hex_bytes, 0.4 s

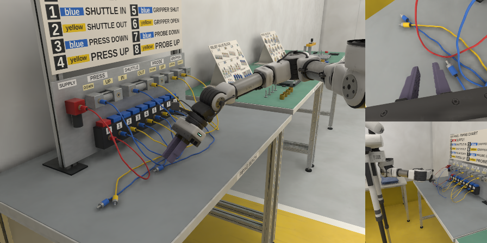R -53 417 865, -63 71 -33, -47 0 88, 25. Base. Camera 488, -1 33 94, 100 3 0

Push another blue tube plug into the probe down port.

7DB7EF8338147FA7F4C6A800800800
